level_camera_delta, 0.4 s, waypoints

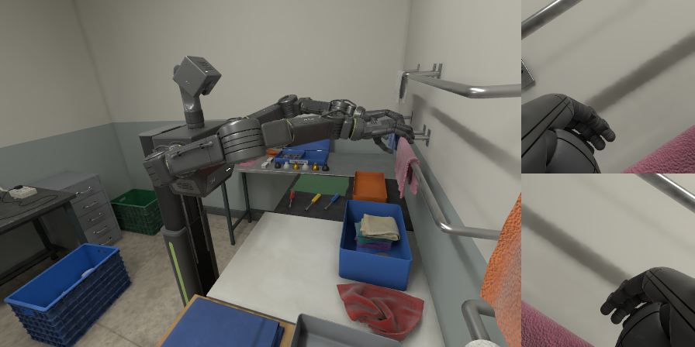R 378 219 671, 66 75 -5, 71 -64 -29, 44, tips 13 11 105, 18 68 106, 3 67 105, -11 68 102, -23 70 92. L 437 220 819, 50 75 -43, -71 64 29, 44, tips 13 -11 104, 18 -67 105, 3 -68 105, -10 -68 102, -23 -69 92. Base. Camera 1447, -4 38 93, 100 9 0

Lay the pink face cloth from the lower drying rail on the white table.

R531540488500500500501t500499499i500500500m500500500r500500500l500500500 L531540487500500500501t500500500i500499500m500501500r500500500l500500500 B500500500
